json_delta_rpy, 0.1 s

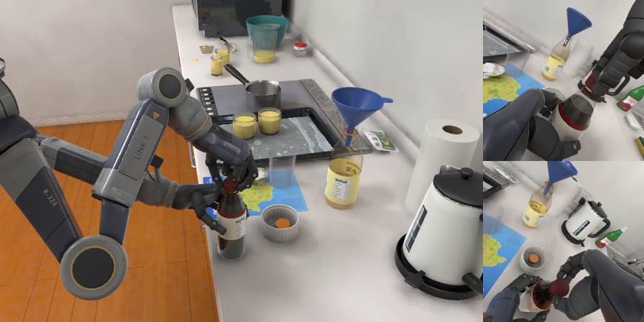R 384 -466 191, 0 0 -100, 57 -82 0, 25, tips 14 27 124, 24 67 125, 6 67 125, -10 43 56, -22 42 51. L 382 -467 87, -14 -90 -40, -99 16 -3, 51, tips 21 -15 124, 22 -81 125, 5 -82 125, -12 -82 122, -28 -77 109. Camera -144 -864 678, 68 48 -55, 57 -82 -1

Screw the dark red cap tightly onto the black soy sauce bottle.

{"right": {"grip": 0.30, "thumb": {"thumb_x": -0.2, "thumb_y": -1.1, "thumb_z": 0.2}, "index": {"index_x": -0.7, "index_y": 1.3, "index_z": 0.0}, "middle": {"middle_x": -0.1, "middle_y": 1.4, "middle_z": 0.1}}, "left": {"grip": 0.38}}
